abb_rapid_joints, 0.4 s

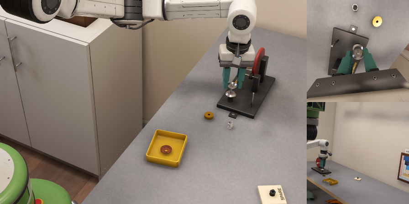R joints 97 -61 -107 79 -58 -99 -103, 736 348 82, 0 0 -100, -92 -39 0, 31. Torso joints 466. Base. Camera 945 -782 914, -29 72 -63, 92 38 1
MoveAbsJ [97.4,-60.6,-106.9,79.1,-57.6,-99.1,-102.6], vmax, fine, tool0;
g_MoveTo 31.0;
Set_torso [466.3];
Set_base [0.0,0.0,0.0];

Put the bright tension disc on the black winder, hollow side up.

MoveAbsJ [97.4,-59.3,-105.9,77.7,-56.4,-97.1,-101.8], vmax, fine, tool0;
g_MoveTo 29.0;
